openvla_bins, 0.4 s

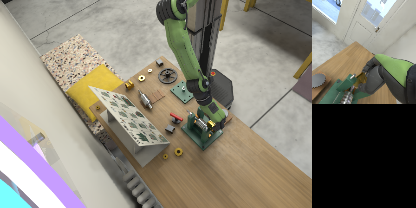R 263 78 937, 11 52 85, 65 61 -46, 25, tips 15 26 124, 22 66 125, 4 67 125, -13 67 122. Base. Camera 1071, -11 -49 -86

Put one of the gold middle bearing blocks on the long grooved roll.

128 130 131 128 128 128 28 128 128 128 128 128 128 128 128 128 128 128 128 128 128 128
